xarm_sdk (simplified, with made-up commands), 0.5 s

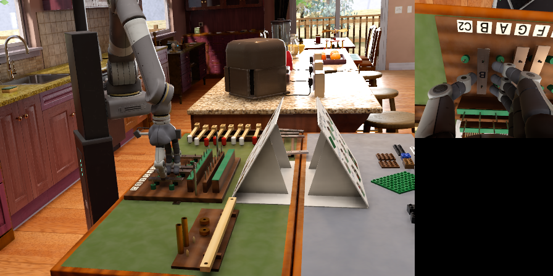R 56 -486 68, 0 0 -100, 60 80 0, 29, tips 0 -27 176, 30 25 178, 0 25 178, -30 25 178. Base. Camera -430 -1982 627, 38 88 -27, 91 -41 -6
arm.set_servo_cartesian([56.2, -485.5, 68.1, -180.0, -0.2, 143.4])
arm.set_gripper_position(164)
arm.move_thumb(0.0, -27.4, 175.9)
arm.move_index(30.3, 25.2, 178.3)
arm.move_middle(0.0, 25.3, 178.1)
arm.move_ring(-30.3, 25.1, 178.2)
base.move(0.0, 0.0, 0.0)

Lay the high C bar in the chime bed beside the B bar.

arm.set_servo_cartesian([107.2, -427.2, 117.0, -179.9, -0.2, 143.4])
arm.set_gripper_position(171)
arm.move_thumb(0.0, -28.3, 175.6)
arm.move_index(30.3, 25.6, 178.5)
arm.move_middle(0.0, 25.1, 177.9)
arm.move_ring(-30.3, 25.5, 178.2)
